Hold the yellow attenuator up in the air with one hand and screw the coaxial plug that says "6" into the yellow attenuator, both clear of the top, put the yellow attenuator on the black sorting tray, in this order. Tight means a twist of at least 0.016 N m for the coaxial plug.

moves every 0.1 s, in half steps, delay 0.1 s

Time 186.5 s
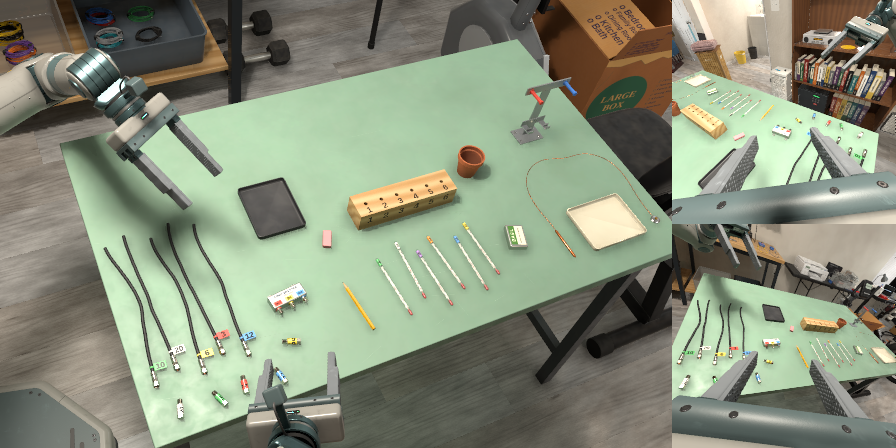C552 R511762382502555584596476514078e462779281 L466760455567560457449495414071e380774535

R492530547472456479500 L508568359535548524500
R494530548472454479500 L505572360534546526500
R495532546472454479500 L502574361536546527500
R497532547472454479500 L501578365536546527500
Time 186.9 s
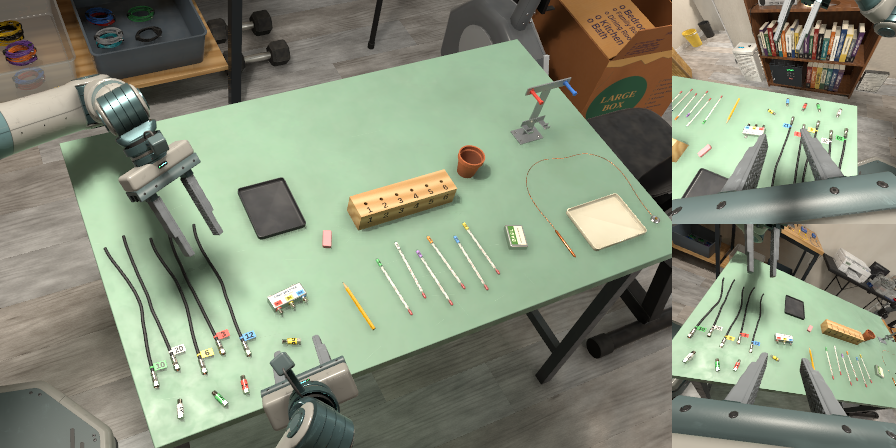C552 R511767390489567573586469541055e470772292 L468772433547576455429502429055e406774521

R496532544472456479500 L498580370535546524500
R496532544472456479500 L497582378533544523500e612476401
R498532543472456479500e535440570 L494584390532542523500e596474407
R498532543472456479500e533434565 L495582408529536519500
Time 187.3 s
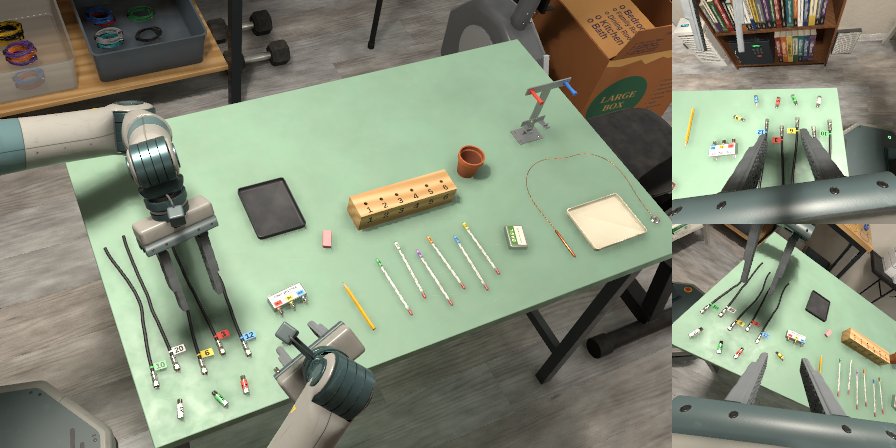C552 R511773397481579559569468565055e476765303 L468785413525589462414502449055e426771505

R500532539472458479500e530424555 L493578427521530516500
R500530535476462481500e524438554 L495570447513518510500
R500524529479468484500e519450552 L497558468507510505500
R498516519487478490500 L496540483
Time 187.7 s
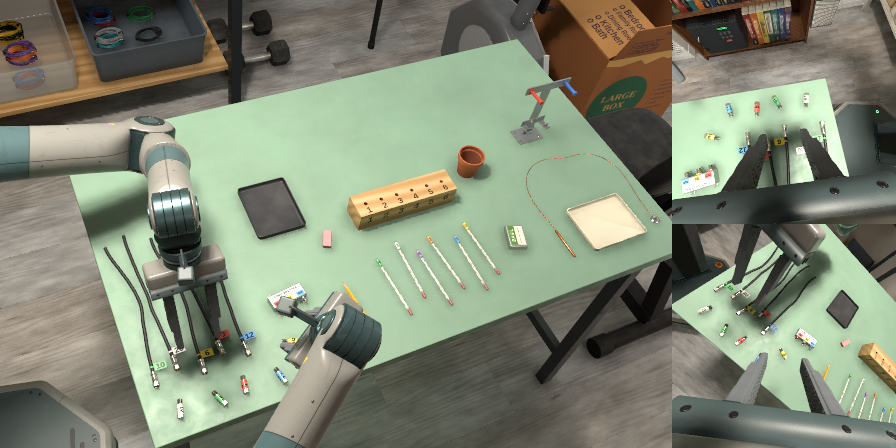C552 R511778402478588543550472582055e480755312 L468797403513594468408500461055e432772495

L499520493
hold
hold
hold
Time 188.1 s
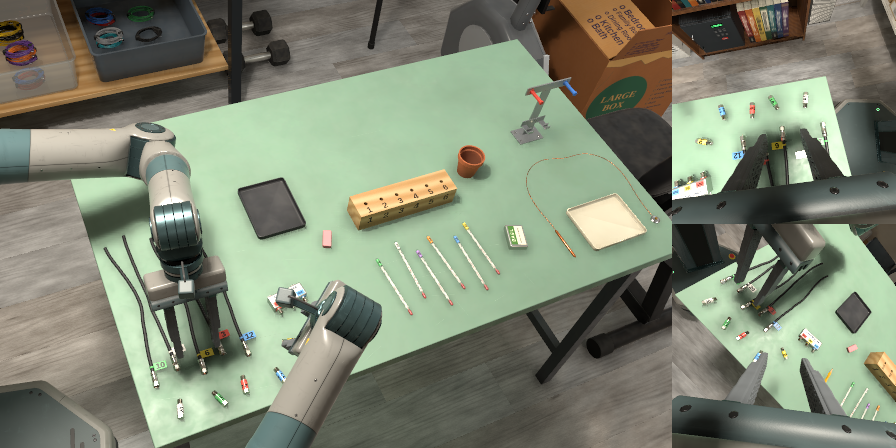C552 R511779404478589539545474585055e481753314 L468800402513594468408500461055e432774494

hold
hold
hold
R497496501
R496496500 L497496501
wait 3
R497498501
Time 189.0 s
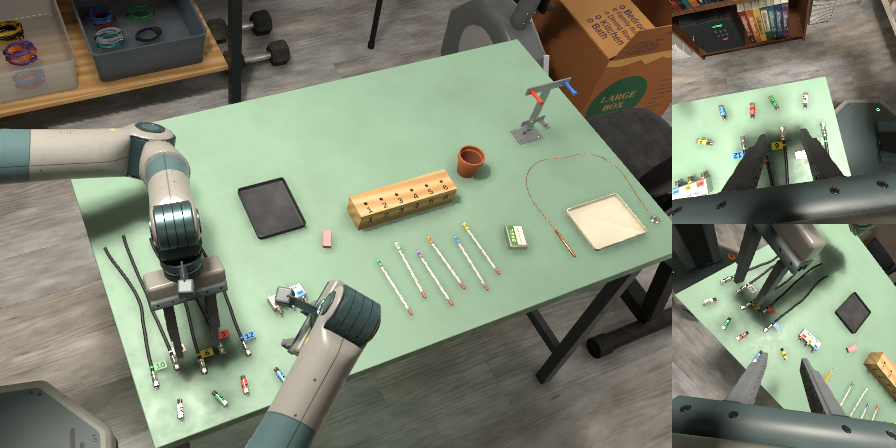C552 R511779404478589539545474585055e481753314 L468799402513594468408500461055e432774495

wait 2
Le501488507
Le506458522
L498498499e509430534
Le510408542
Le510404537
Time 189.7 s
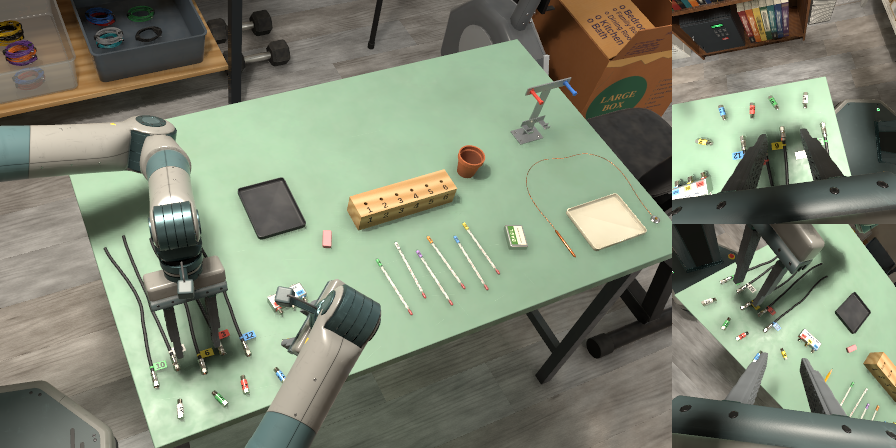C552 R511779404478589539545474585055e481753314 L468799402513594468408500461055e433765499

Le508404532
Le507400529
Le506402522
L497498501e505398518
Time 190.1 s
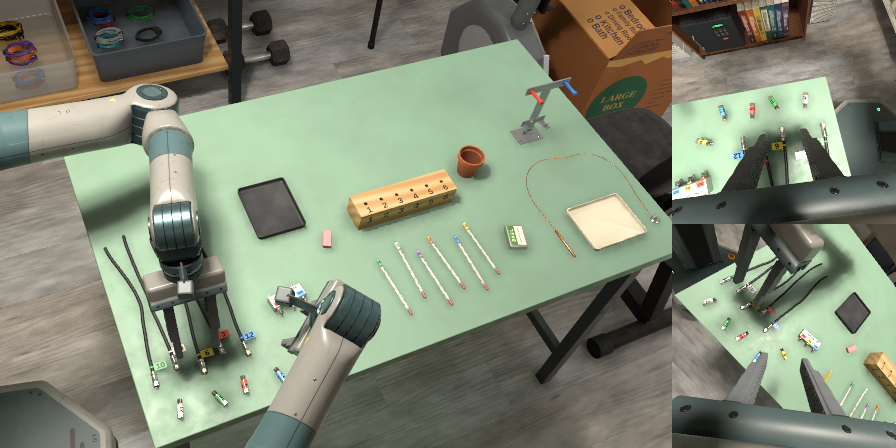C552 R511779404478589539545474585055e481753314 L468799402514594469408500461055e435749503

Le505398513
Le504400506
Re500496504 Le504400502
Le502410496
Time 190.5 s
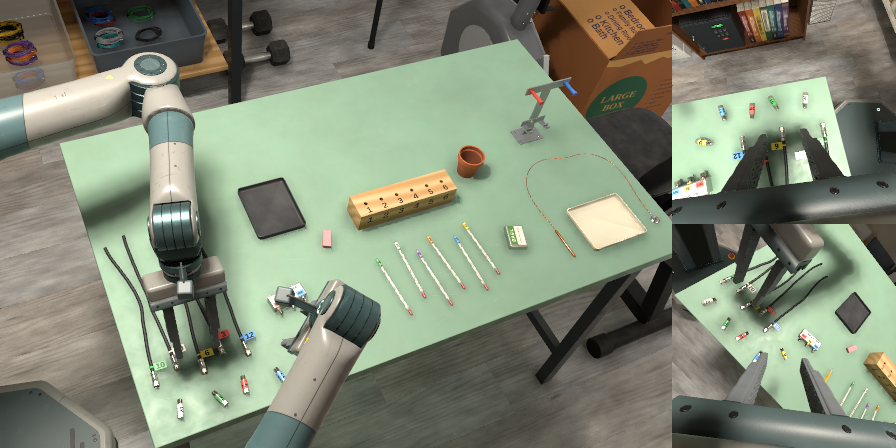C552 R511779404478589539545474585055e481753314 L467799402513594468408500461055e435733505

hold
hold
hold
hold
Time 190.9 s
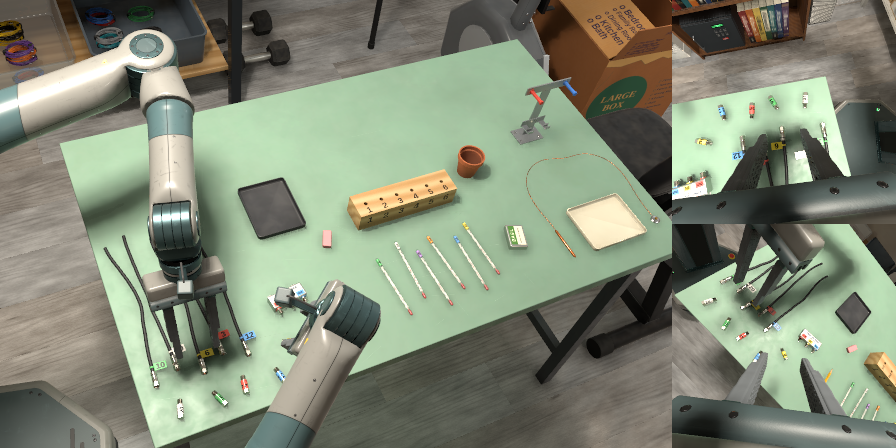C552 R511779404478589539545474585055e481753314 L468799402513594468408500461055e435726505

hold
L502520496500500500473
L505542493500500500468
L508560492
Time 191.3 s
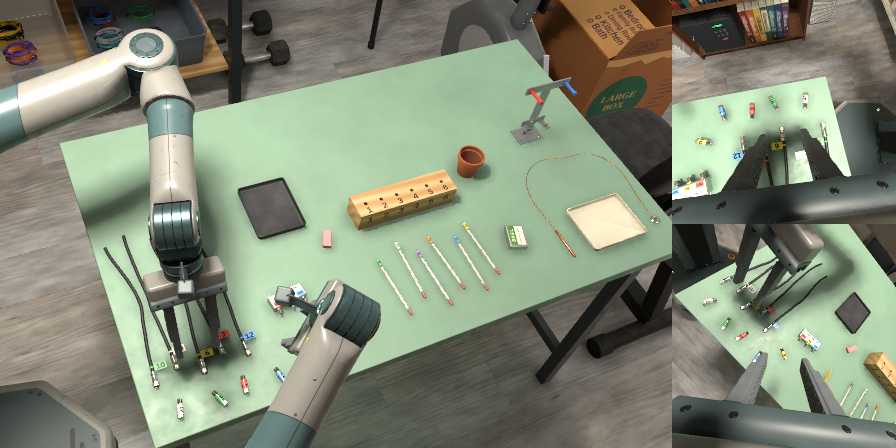C552 R511779404478589539545474585055e481753314 L468802402513594468408500461026e436727504

L508564492
L505556493
L502548496
L499532497
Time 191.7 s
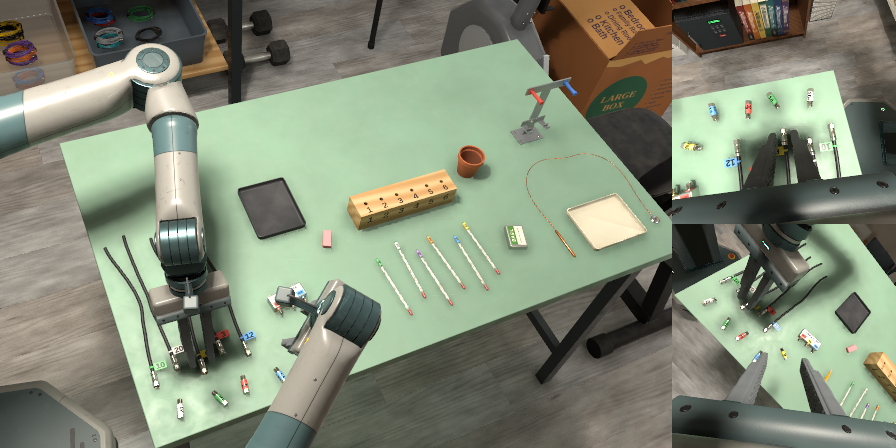C552 R511779404478589539545474585055e481754314 L469811401513594468408500461023e437734503

L498520499
hold
L500504500
hold
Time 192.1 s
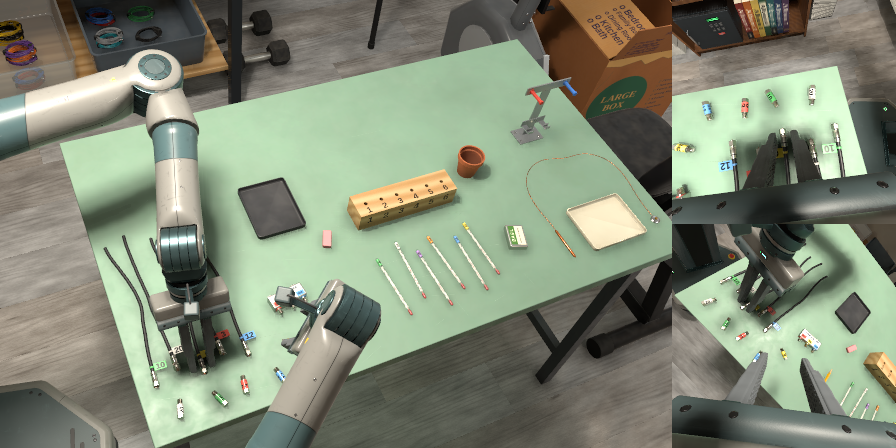C552 R511779404478589539545474585055e481754314 L469814401513594468408500461023e437736503

hold
L498498499
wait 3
L498498499502500501476
hold
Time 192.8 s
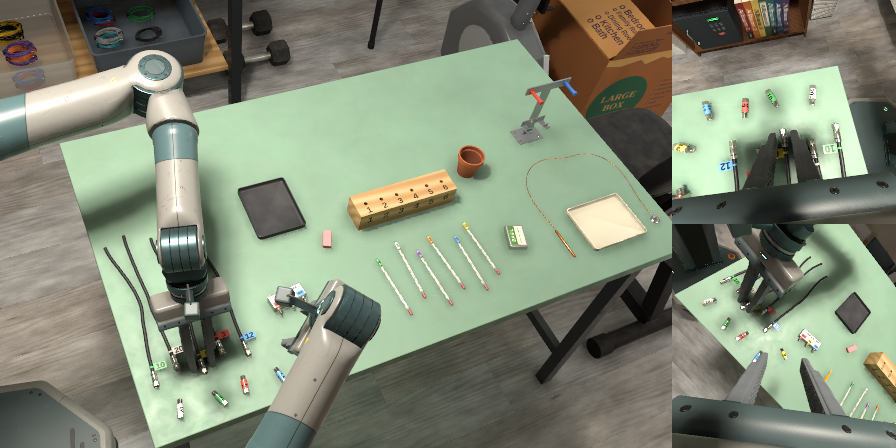C552 R511779404478589539545474585055e481754314 L469814401513594468408500461023e437736502

hold
hold
L497484501
L498460504e498472504
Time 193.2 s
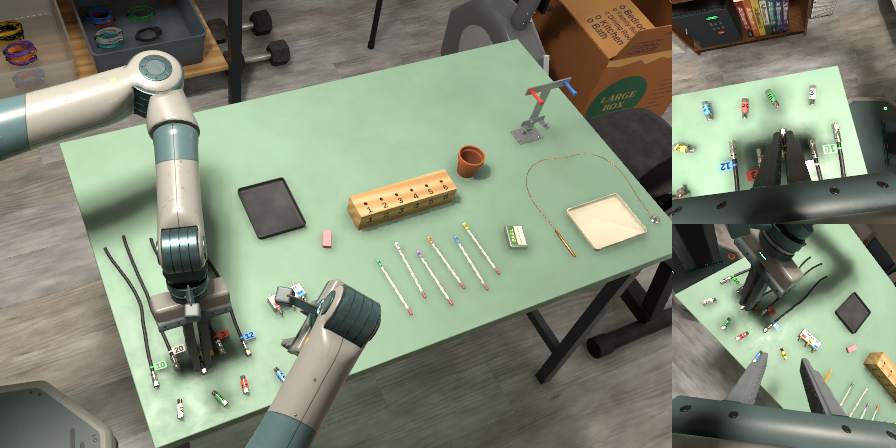C552 R511779404478589539545474585055e481754314 L469814401513594469408500461009e438736502

Re500500504 L500426509e493450510
L502398516500500504500e488434517
L504380526499498513500e484428517
L507368534497496521500
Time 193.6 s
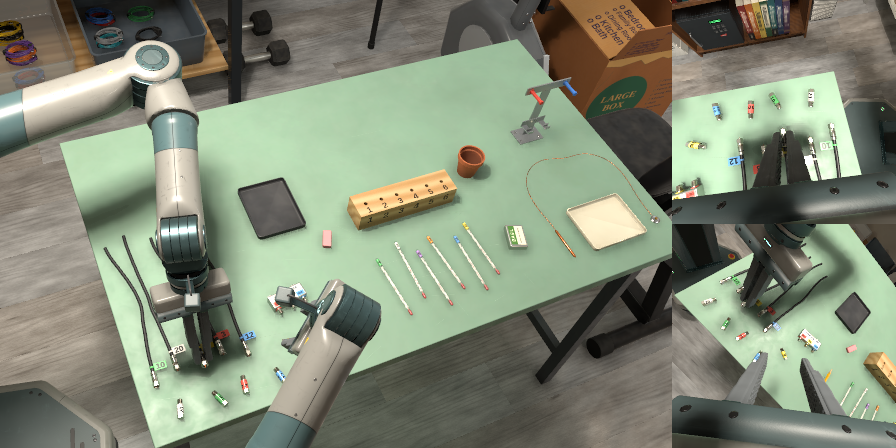C552 R511779404478589539545474585055e481753314 L470803402512594469408499461009e436727504

L510366542499494528500
L513364550498492530500
L515366555499492532500
L517368560499492532500
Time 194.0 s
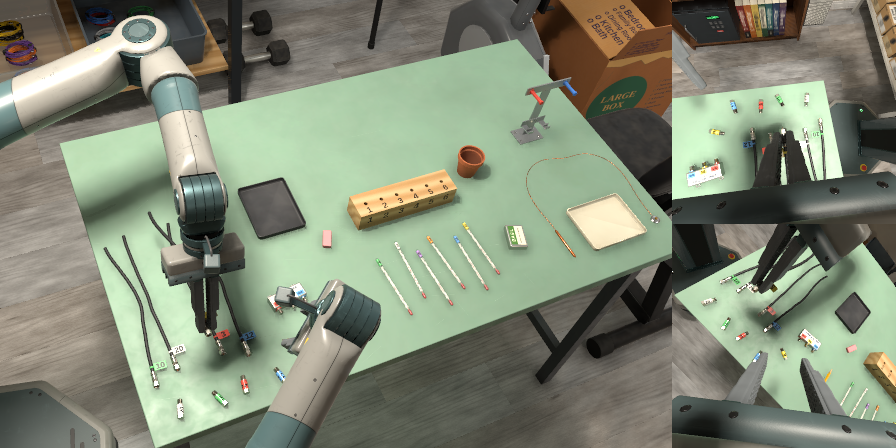C552 R511779404478589539545474585055e481754314 L472783409500595468410486458009e433717507

L520370564499492532500
L524372565497492531500
L530376566497492531500
L535378565499492532500e508454471
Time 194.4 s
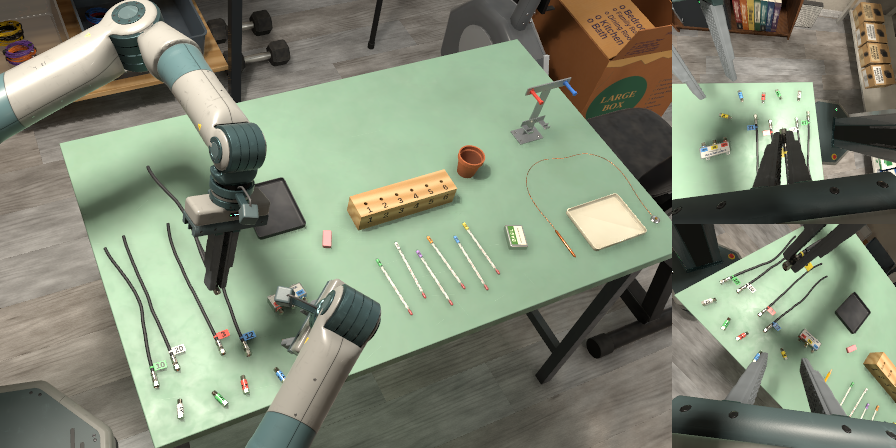C552 R511779404478589539545474585055e481754314 L475763419485593466416470454009e431710506

L539382561500494530500
L544388554500494529500
L549402537500494524500
L554422517501496518500
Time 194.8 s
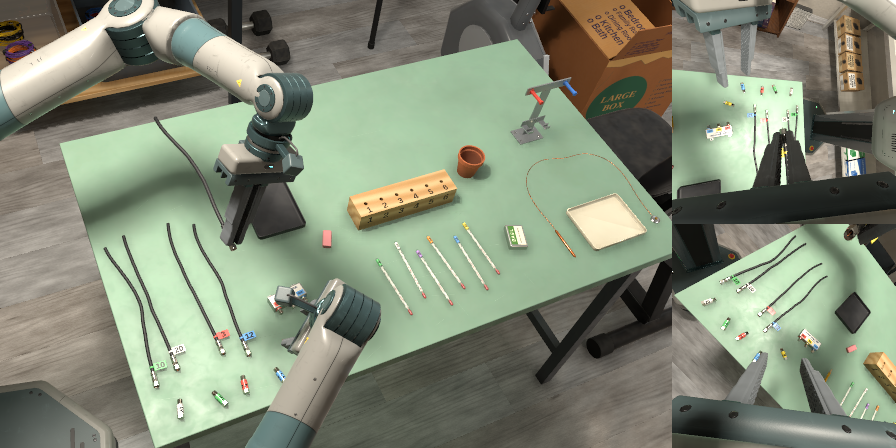C552 R511779404478589539545474585055e481754314 L482744429472589464424456452009e434703500

L551446494501496512500
L544470474
L531488470
L517498477
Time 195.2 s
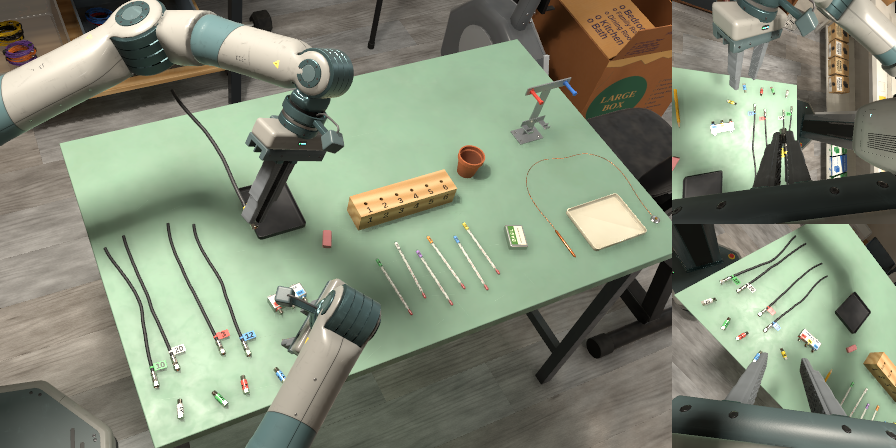C552 R511779404478589539545474585055e481754314 L490736428466587463428451450009e440700489

L507500490500500500500
hold
L498500499
hold
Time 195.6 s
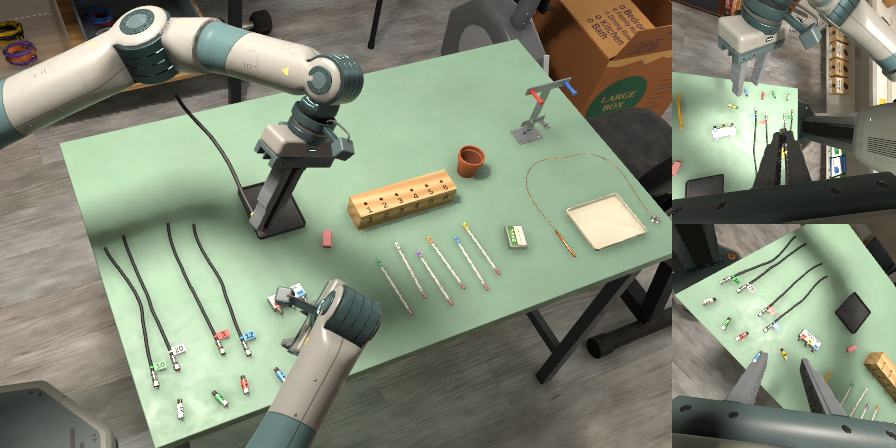C552 R511779404478589539545474585055e481754314 L492736426466587464428451450009e441700487

hold
hold
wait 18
R498504505495494496500
R500514515489482491500e509468530
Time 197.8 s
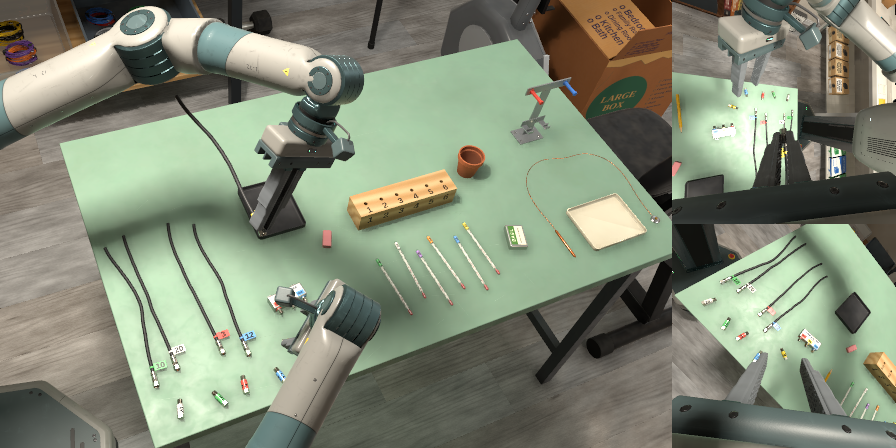C552 R511779404478589539545474585055e481754314 L492736426466587463428451450009e441700487

R500524524482470486500e512454551
R502530529477464483500e511448564
R502534531475460482500e509444569
R503536532476460481500e506452575
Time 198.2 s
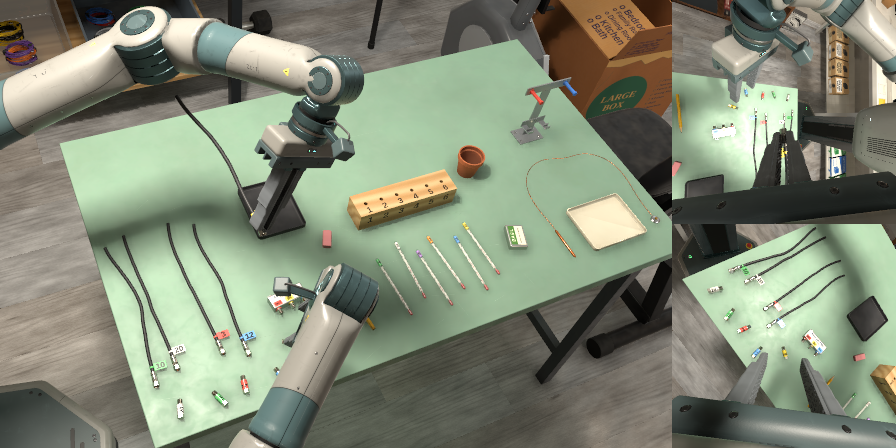C552 R511783408479595525527481594055e483746322 L492736426466587464428451450009e441700487

R505538528476460481500
R506538527476460481500
R505542524476462481500
R503546523478464481500
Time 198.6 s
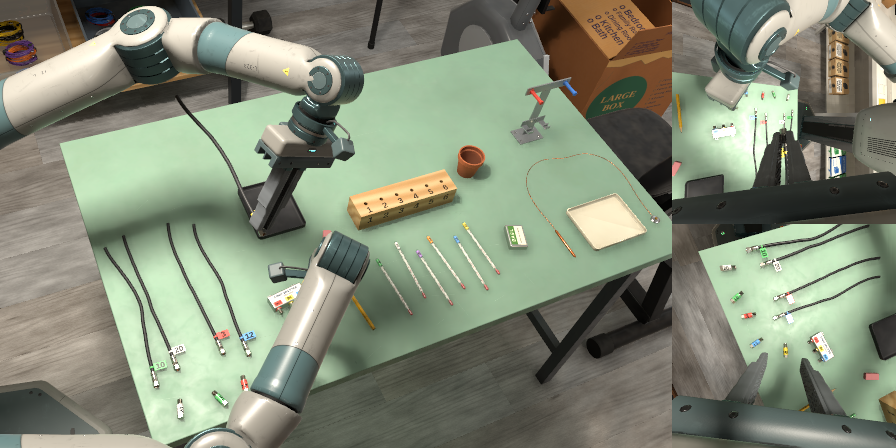C552 R512790413485599509504492600055e483741333 L492736426466587464428451450009e441700487

R502550521482472486500
R502550516489482491500
R500544509
hold
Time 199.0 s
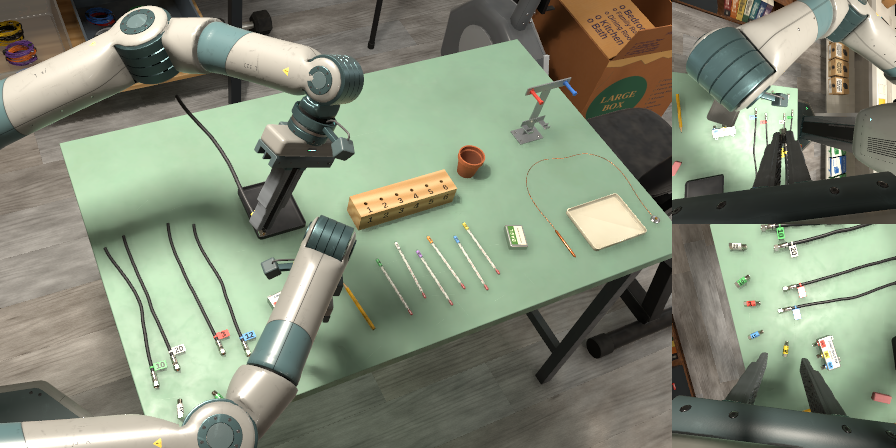C552 R513798416491600499492500600055e482742340 L492736427466587463428451450009e441700487

hold
hold
hold
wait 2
R498498499
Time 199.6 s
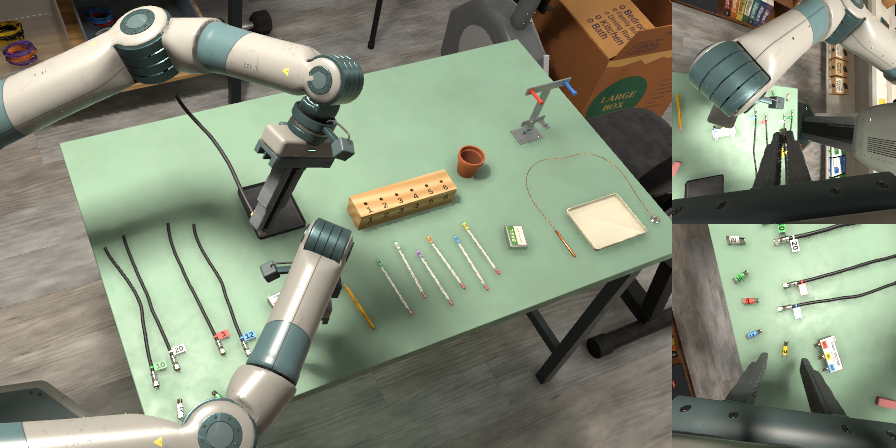C552 R513800416491600499491500600055e482743340 L492736426466587463429451450009e441700487

R499498497 L497498497
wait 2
R498522499500500500473
R500546500500500500468
R499564502500502500500
R499566502
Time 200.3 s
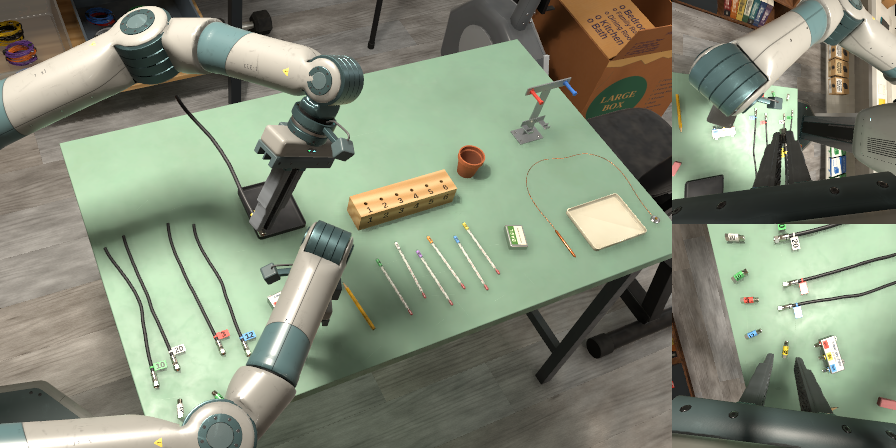C552 R513804416491600499492500600023e481746341 L492736426466587463428451450009e441700487

R499556502
R498546499
R498532499
R498520499
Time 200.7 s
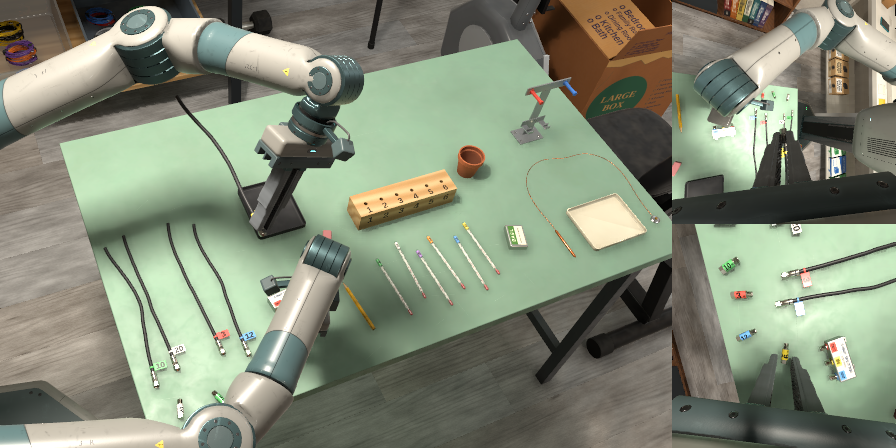C552 R513813416491600499492500600023e481750341 L492736426466587463428451450009e441700487

hold
hold
hold
hold
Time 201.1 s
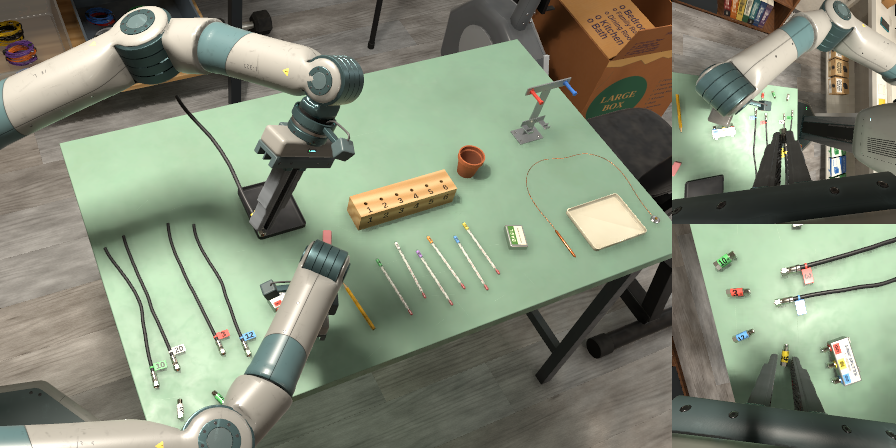C552 R513815417491600499492500600023e480751341 L492736426466587463428451450009e441700487

R498498499500500500477
hold
hold
hold
R497482497
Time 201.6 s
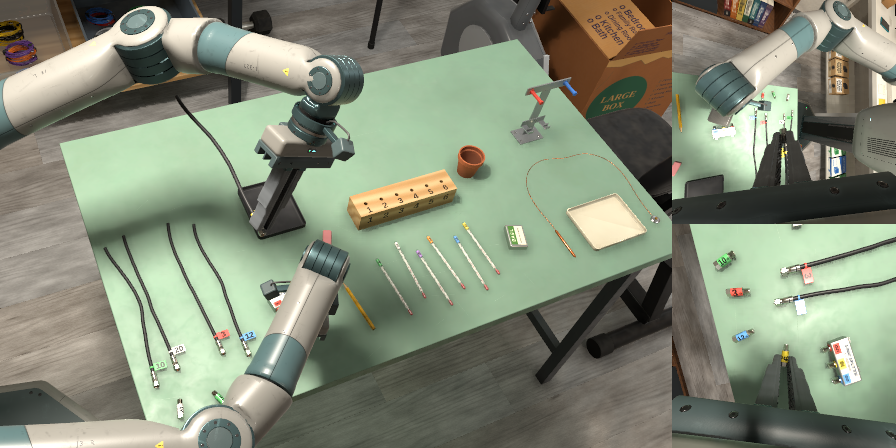C552 R513815417491600499492500600012e480751341 L492736426466587463429451450009e441700487

R497456497
R496430494505504498500
R496414494511510496500
R495412496518518493500
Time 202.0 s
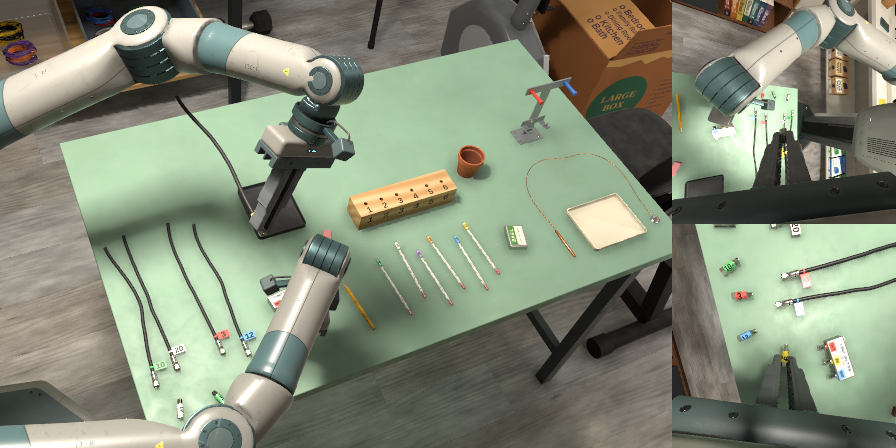C552 R513807416492600501494498600012e481747339 L492736426466587463429451450009e441700487

R495418496526524490500
R497428497533530490500
R496432494536532488500
R496432494538532488500e498518411
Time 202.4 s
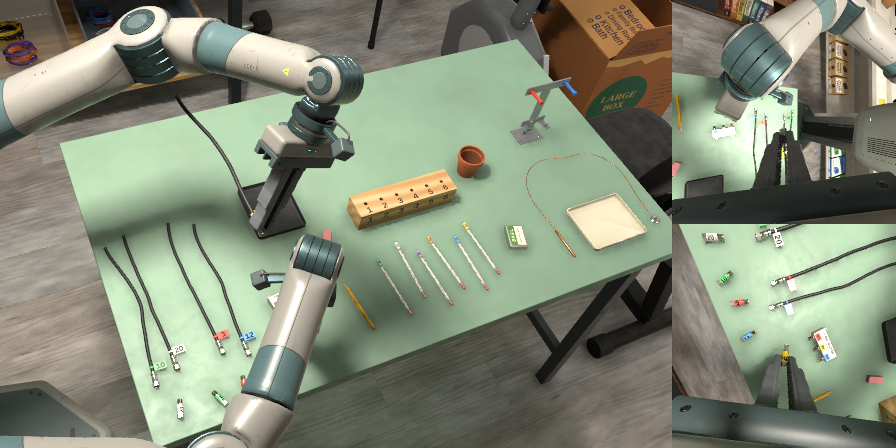C552 R513795416499599517508483598012e483746327 L492736426466587463429451450009e441700487

R496432494538532488500
R494432493538534488500
R495432491536534488500
R494432489537534486500
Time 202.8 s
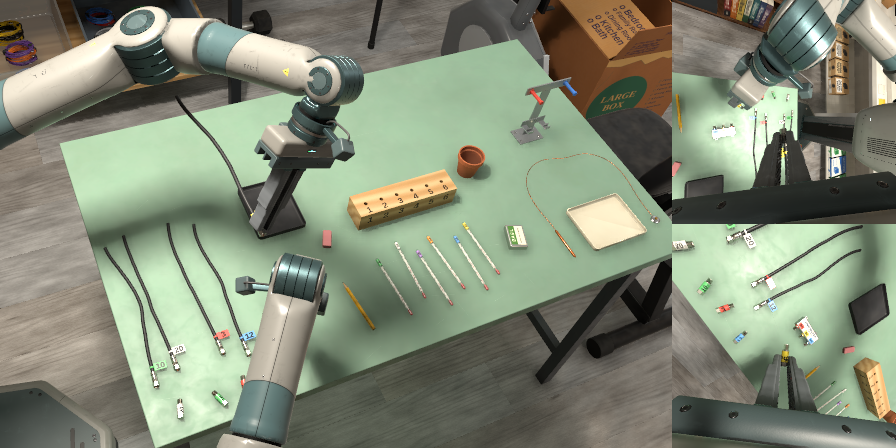C552 R512785415511593535523463590012e482748313 L492736426466587463429451450009e441700487

R492432488537532486500
R493432486537532486500
R491432485539532486500
R491432485539534486500
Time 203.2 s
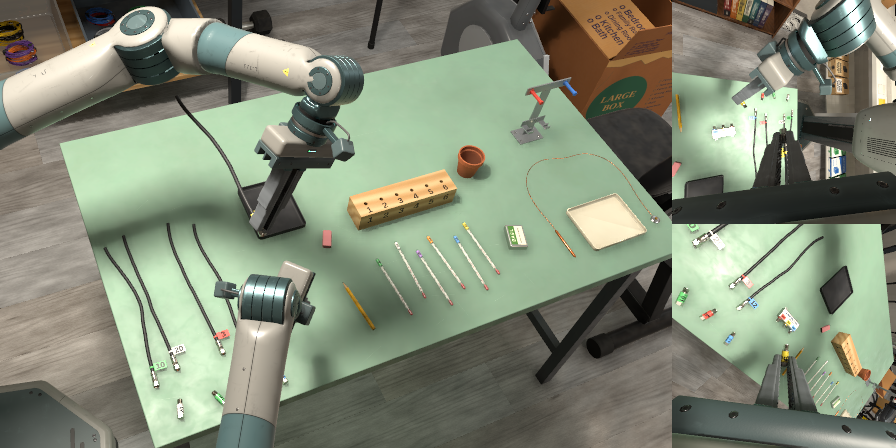C552 R512774413526583550535444575012e480750302 L492736426466587463429451450009e441700487

R489432484536534488500
R489432484536534488500
R487430485537532486500
R485434485537534486500
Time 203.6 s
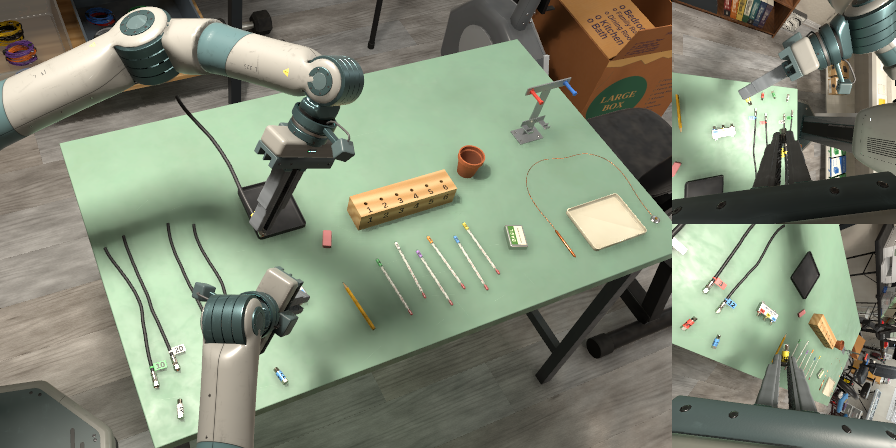C552 R510764410541570559542428555012e477753294 L492736426466587463429451450009e441700487

R483430484537534486500
R482432486537534486500
R479430488537534486500
R476432494537534486500
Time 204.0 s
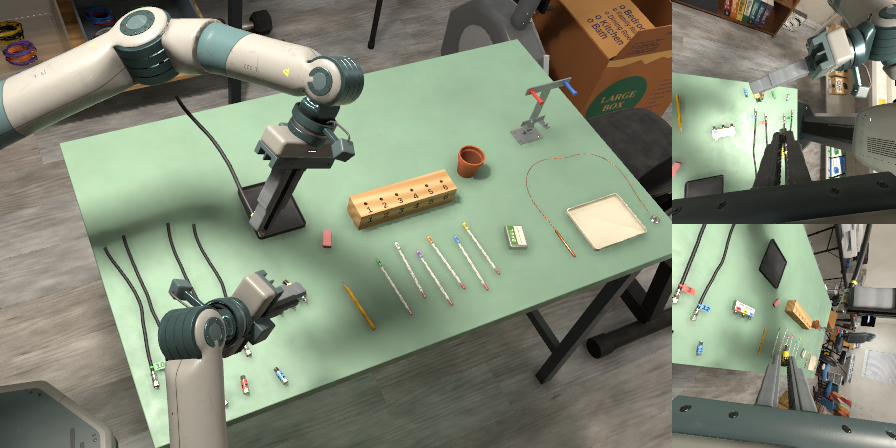C552 R508754408557554562545416532012e475757292 L492736426466587464429451450009e441700487

R473434501537532486500
R470438509534532487500
R467442520532528488500
R466450529525522489500
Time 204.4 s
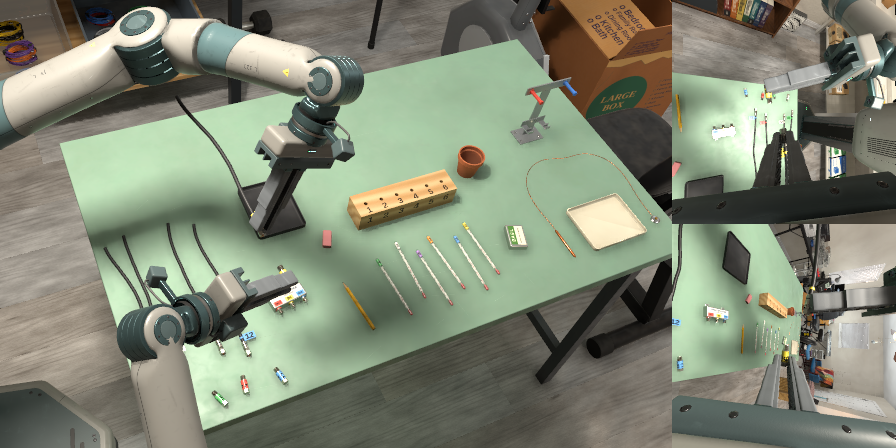C552 R504744408571538560542410508012e476761298 L492736426466587464429451450009e441700487

R466462537516514494500
R471474535
hold
hold
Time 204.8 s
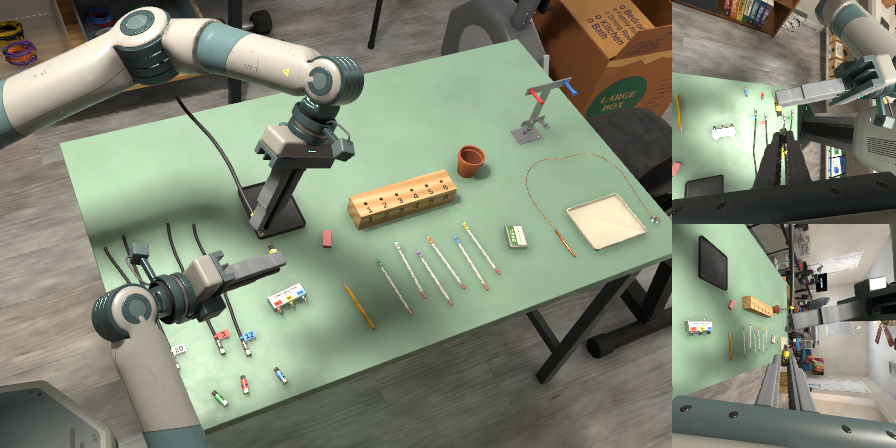C552 R500739414575532558540408499012e479761309 L492736426466587464428451450009e441700487

R495496502
hold
hold
hold
hold
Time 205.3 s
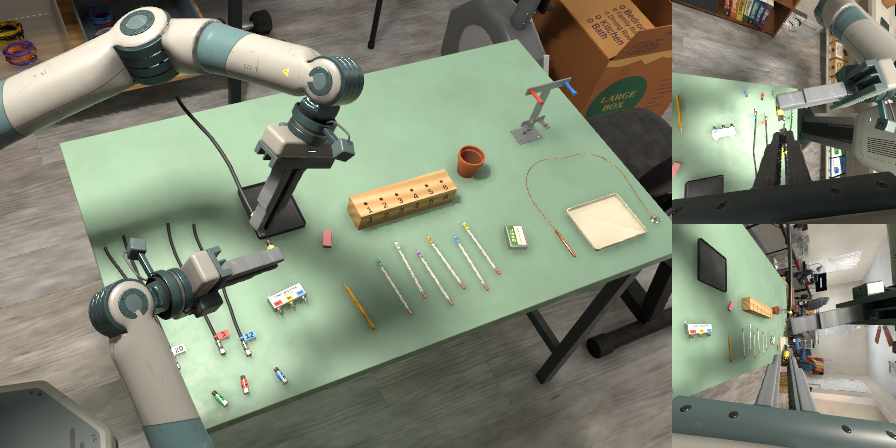C552 R499739414575532558540408499012e479761309 L492736426466587463429451450009e441700487

hold
R497498501
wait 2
L499498497
L502498495502500501500
L503498493504502502500
L507498490
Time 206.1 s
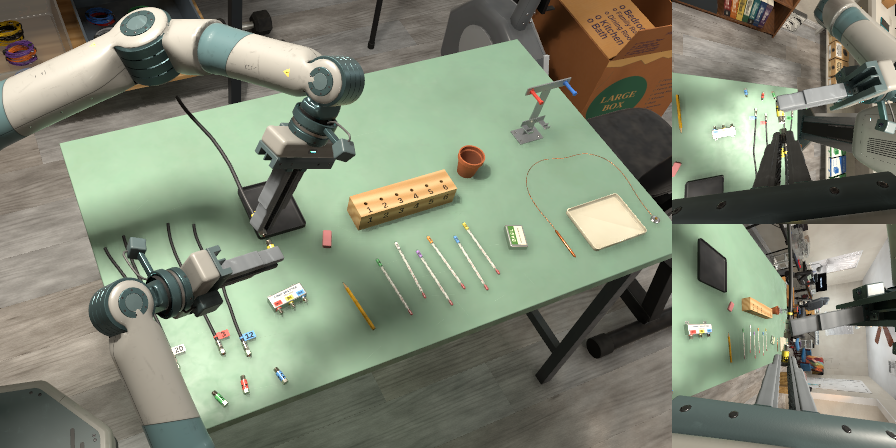C552 R499739414575532558540408499012e479761310 L492736426465587464429451450009e441700485

L506500487
L505500489502500501500
L502500490
L501500494
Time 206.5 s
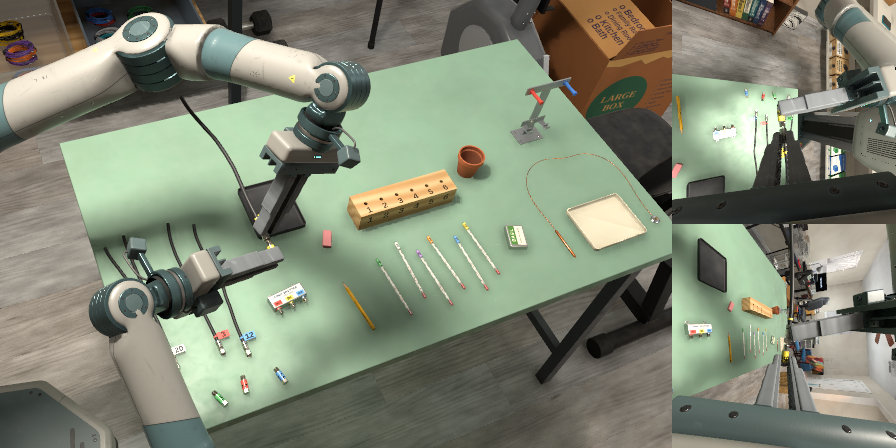C552 R499739414575532558540408499012e479761310 L494736424465587465429451450009e443700482

L499500493
L499500493
L501500494
L501500494
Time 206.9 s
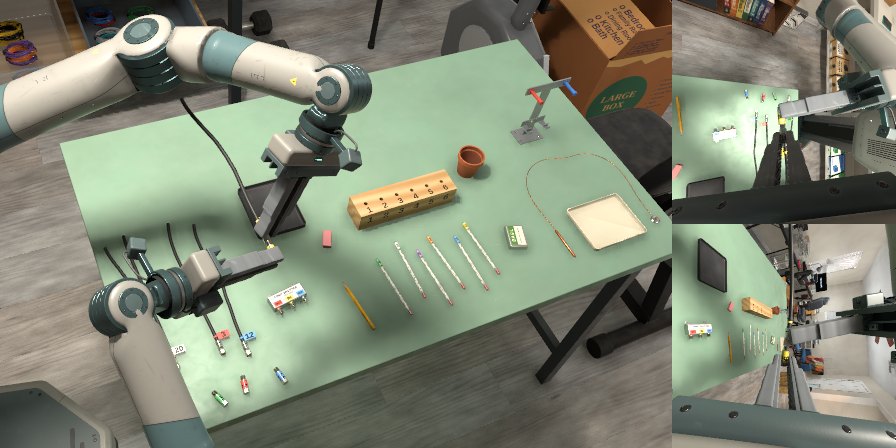C552 R499739414575532558540408499012e479761310 L494736423465587465429451450009e443700481

L500500496
L501500494
hold
R497498501500500500500 L496498500
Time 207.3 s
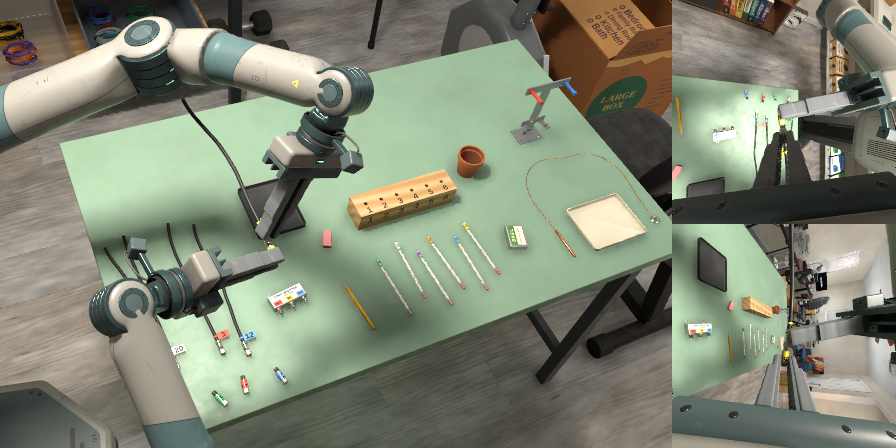C552 R500739414575532557540408499012e479761310 L494737423464587466429451450009e444700480

L496498500
hold
hold
hold
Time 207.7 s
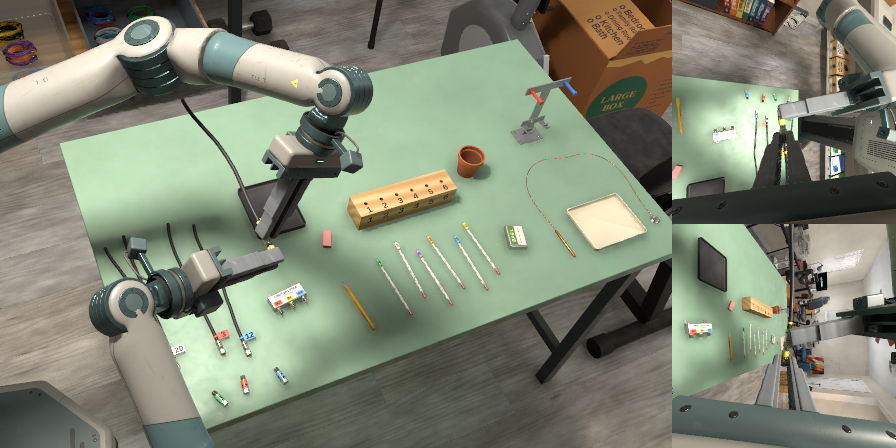C552 R500739414575532557540408499012e479761310 L494737423465587465429451450009e443700481

R498498499
hold
L496498498503502493500
L496498498507504484500
L496498498516508470500
L496498498522510460500
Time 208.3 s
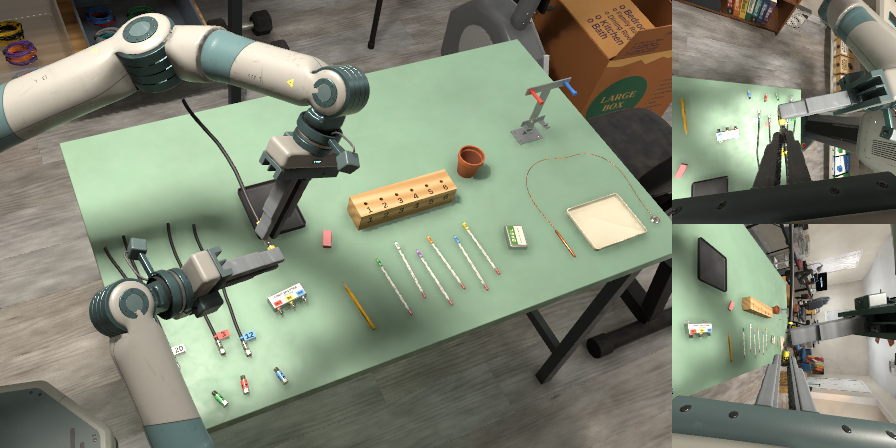C552 R500739414575532558540408499012e479761309 L494737423470590469425458449009e442698483

L496498498526512450500
L496496498528514447500
L498498499529514445500
L498496499529516445500
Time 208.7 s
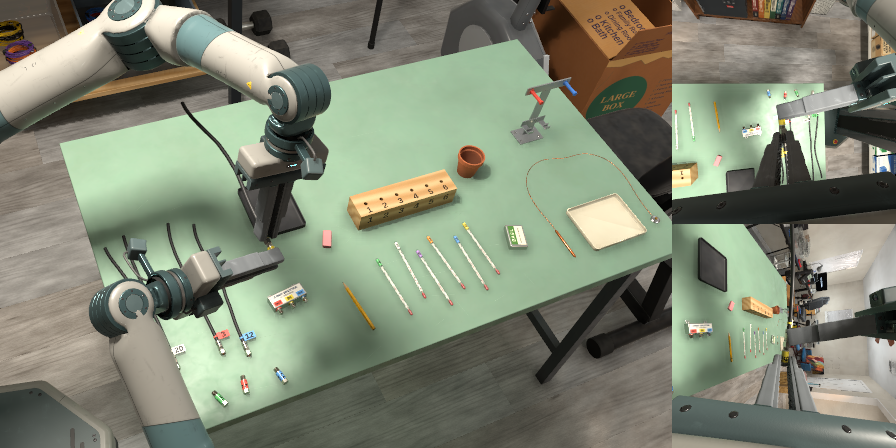C552 R499739414575532558540408499012e479761309 L494737422492598483415484450009e438693487

L496496498529516445500
L496496498529516445500
L496498498529514445500
L496498498529514445500
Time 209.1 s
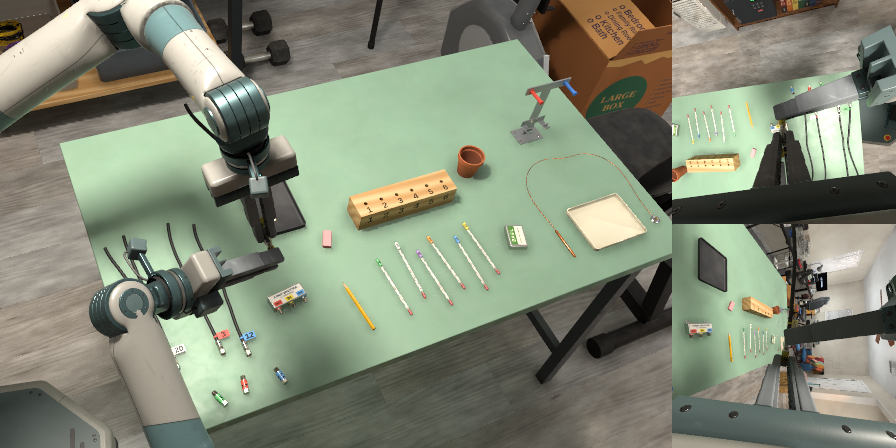C552 R500739414575532558540408499012e479761309 L494737422525597501412523459009e431684492

L496496498525512454500e477470507
L497496497518510464540
L497496497512508479540
L497498497505504489540
